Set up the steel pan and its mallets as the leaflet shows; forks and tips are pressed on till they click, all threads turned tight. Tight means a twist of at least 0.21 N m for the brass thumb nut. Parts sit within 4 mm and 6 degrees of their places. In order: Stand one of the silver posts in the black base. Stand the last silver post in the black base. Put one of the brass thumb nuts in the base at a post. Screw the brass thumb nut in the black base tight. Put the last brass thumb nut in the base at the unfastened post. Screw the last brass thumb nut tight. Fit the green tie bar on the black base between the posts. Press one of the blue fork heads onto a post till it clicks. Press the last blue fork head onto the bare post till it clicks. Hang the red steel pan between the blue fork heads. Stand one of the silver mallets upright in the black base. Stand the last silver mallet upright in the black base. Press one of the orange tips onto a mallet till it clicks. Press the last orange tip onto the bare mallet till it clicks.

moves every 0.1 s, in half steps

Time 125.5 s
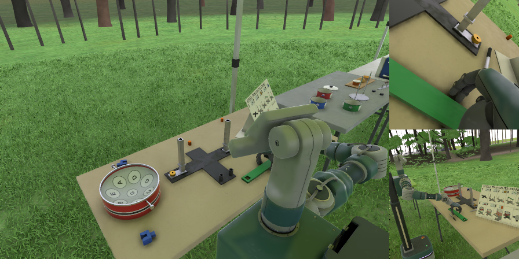C531 R588701491499600500438500579051t515514624i524582626m506577625r490540566l478539559e640626404

Rt500504500i500496500m500495500
Rt500504500i500495500m500495500
Rt500504500i500495500m500499500
Rt500499500i500494500m500501500
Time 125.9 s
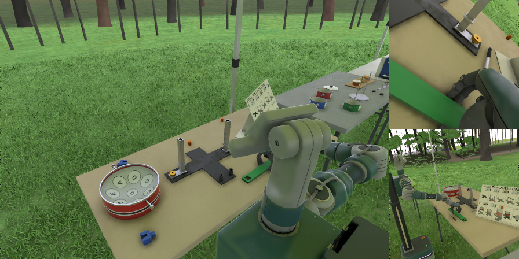C531 R588701491499600500438500579042t515518624i524576626m506573626r490540566l478539559e640626404

Ri500494500
Ri500494500
Ri500493500
Rt500506499i500497499m500497499
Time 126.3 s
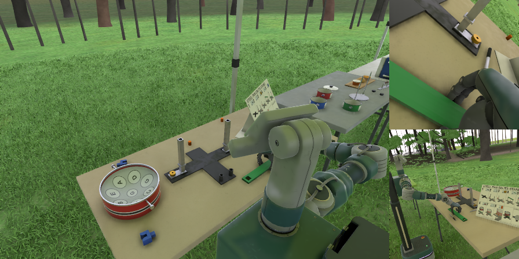C531 R588701491499600500438500579042t515516624i524570626m506574625r490540566l478539559e640626404

Rt501516498i499494498m500493498r500500498l501501498
Rt502525495i499491497m500490497r500500497
Rt502524495i499488497m499491497l501501497
R499492498t502524495i499486497m499489497r500500497
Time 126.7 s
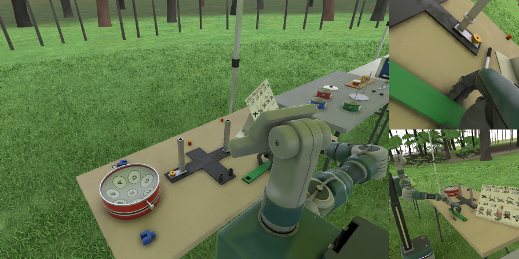C531 R588701491499600500438500579037t515519624i524571625m507571625r490540564l479540557e640626404

R499458498r500500497l501500498
R499420498l500500498
R499386498500502500500r500500497l500500498
R499370498e504510491
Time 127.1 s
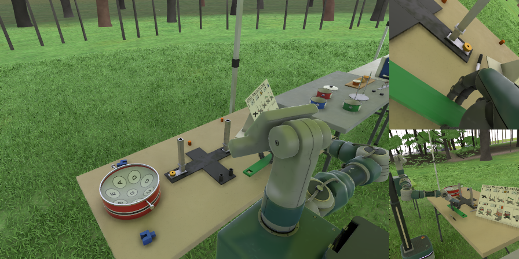C531 R589687491499600500439500579037t515519625i524570626m506571625r490540561l479540555e642627401

R494362499t503524494r500501497l500501498
R492362500500502500500
R481366501
R466370504500502500500r500501498l500501498
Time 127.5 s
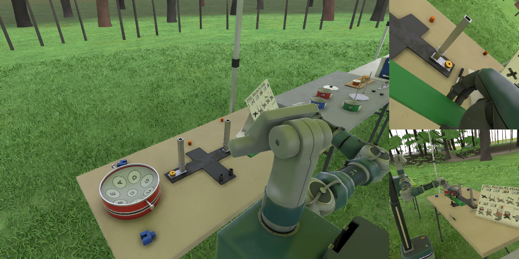C531 R587659491499600500440500580037t515519624i524570626m506571625r490541558l478541553e641627402

R440384508
R417406510500502498500
R393442514500504498500
R376474518r500501499
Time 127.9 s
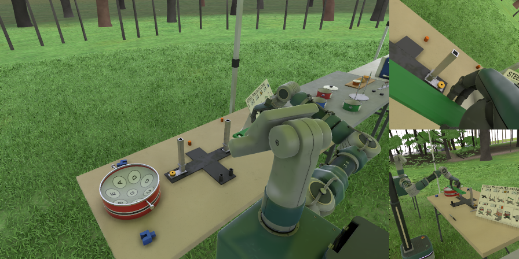C531 R571640493500600500441500581037t515519624i524570626m506571625r490542556l478542551e633619414

R368494518500502500500
R368498518500502500500e430462557
R370498517e422460555
R370496517502504500500
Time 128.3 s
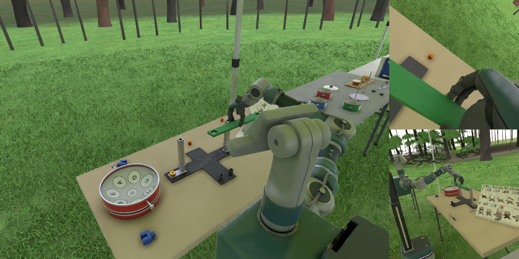C531 R543639498500600499442501581037t515519624i524570626m506571625r490543556l478542551e618611427

R368500516
R370500517
R378498517502502500500
R394502512e408484528
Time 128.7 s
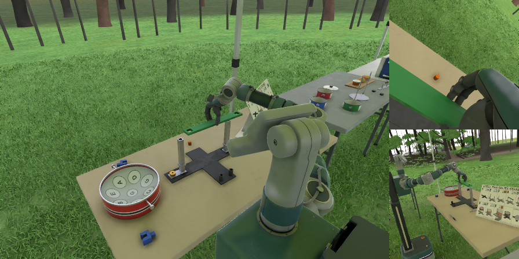C531 R516639503500600499444501583037t515519624i524570626m506571625r490543556l478542551e597606436

R435520506502502500500e445494515
R477538500
R503532497
hold
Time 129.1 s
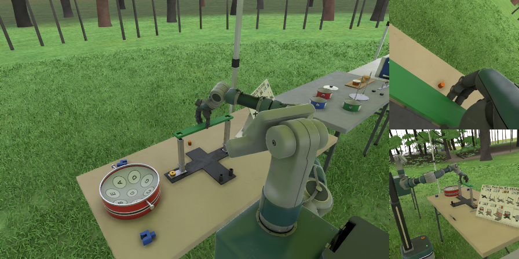C531 R508645504500600500444500583037t515519624i524570626m506571625r490543556l478542551e590606438

hold
hold
R497502495
R498508493502498499500
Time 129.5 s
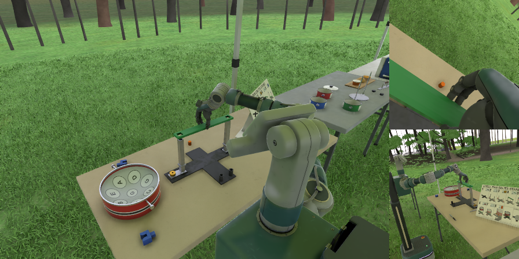C531 R508646504500600500444500583037t515519624i524570626m506571625r490543556l478542551e590606438

R498508493
R500506494502500499500
R499504496
R499504496
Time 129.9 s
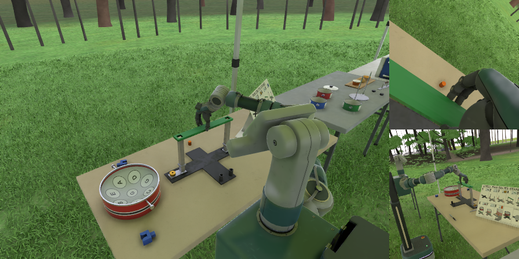C531 R507648503501600501444499583037t515519624i524570626m506571625r490543556l478542551e591607438

R499504498
R501506496
R501508496
R501510496
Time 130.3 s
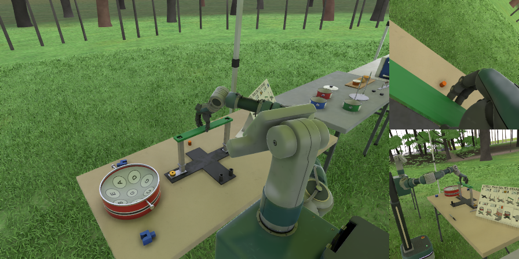C531 R507649503501600501444499583037t515519624i524570626m506571625r490543556l478542551e591607438

hold
hold
R500504498
R503500497500500500500
